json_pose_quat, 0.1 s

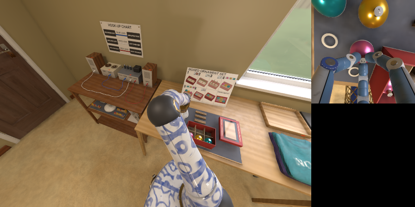R 474 155 80, 8 -8 -99, -26 -96 6, 10, tips 0 -13 147, 11 6 147, -11 7 147. Base. Camera 13 179 761, 61 24 -75, 36 -93 0
{"arm": {"position": [0.474, 0.155, 0.080], "rotation": [0.035, 0.990, -0.129, 0.046], "gripper": 0.010, "thumb": [0.000, -0.013, 0.147], "index": [0.011, 0.006, 0.147], "middle": [-0.011, 0.007, 0.147]}, "base": [0.000, 0.000, 0.000]}

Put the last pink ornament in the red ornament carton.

{"arm": {"position": [0.475, 0.155, 0.084], "gripper": 0.000, "thumb": [0.000, -0.004, 0.142], "index": [-0.001, -0.001, 0.141], "middle": [-0.002, 0.002, 0.141]}}
